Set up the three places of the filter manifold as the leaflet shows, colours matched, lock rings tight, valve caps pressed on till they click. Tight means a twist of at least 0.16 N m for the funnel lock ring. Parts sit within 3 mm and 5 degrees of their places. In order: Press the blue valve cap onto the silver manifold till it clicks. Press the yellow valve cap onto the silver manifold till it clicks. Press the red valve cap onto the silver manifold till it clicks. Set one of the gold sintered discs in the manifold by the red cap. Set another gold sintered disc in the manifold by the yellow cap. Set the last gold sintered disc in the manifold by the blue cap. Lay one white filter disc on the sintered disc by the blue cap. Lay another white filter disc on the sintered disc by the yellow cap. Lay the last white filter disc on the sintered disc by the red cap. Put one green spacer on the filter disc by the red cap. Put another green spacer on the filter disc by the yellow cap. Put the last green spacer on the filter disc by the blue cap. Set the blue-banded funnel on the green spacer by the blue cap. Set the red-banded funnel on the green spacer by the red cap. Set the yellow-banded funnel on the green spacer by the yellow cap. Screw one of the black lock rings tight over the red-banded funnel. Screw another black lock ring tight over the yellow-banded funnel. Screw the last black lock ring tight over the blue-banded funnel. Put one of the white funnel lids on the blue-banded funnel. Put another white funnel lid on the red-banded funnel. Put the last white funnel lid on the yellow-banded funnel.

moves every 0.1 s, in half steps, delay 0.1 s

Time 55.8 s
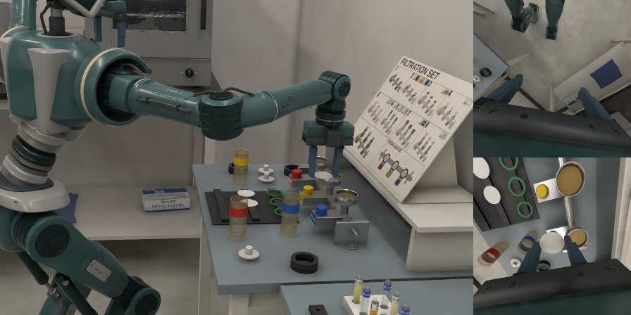C519 R562620573498600501599502515047e499576535 L406568699501600500428500569110e336532721

R562512484e530500541
R540516490e517498528
R521512493e508500510
R507506498e502502501
Re501500498
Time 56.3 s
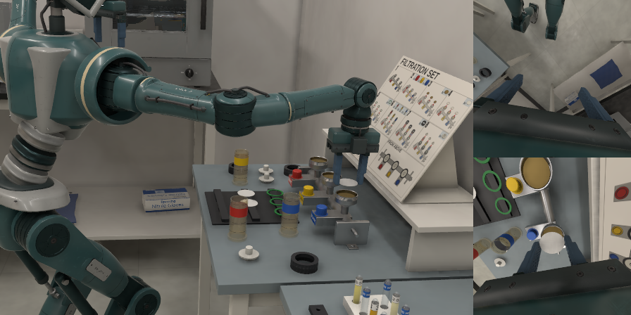C519 R572623571499600501599501515047e503576542 L406569699500600500428500569110e336532721

hold
hold
R500514500
R500528500
R500530500
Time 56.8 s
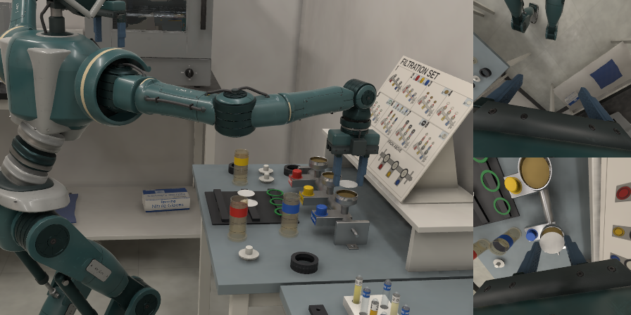C519 R572626571499600501599501515047e503577542 L406568699501600500428500569110e336532721

R500524500
R500514500
R500508500500500500504
hold
hold
